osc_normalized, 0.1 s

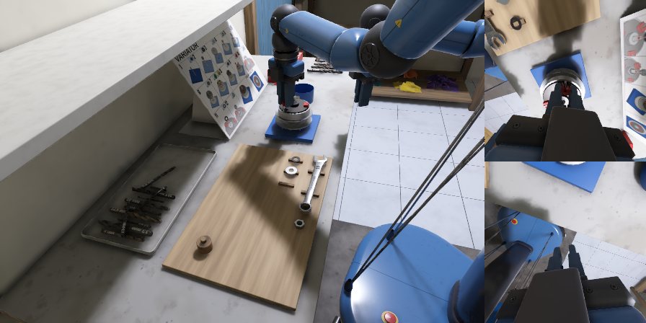R 342 -169 92, 0 0 -100, 68 -73 0, 16. L 529 -38 114, 0 0 -100, 96 -29 0, 17. Base. Camera 164 693 544, 47 -62 -62, -84 -54 -9

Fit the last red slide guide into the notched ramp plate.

[0.000, 0.000, 0.000, 0.000, 0.000, 0.000, 0.65, 0.001, -0.002, -0.009, -0.007, 0.002, 0.008, 0.78, 0.000, 0.000, 0.000]
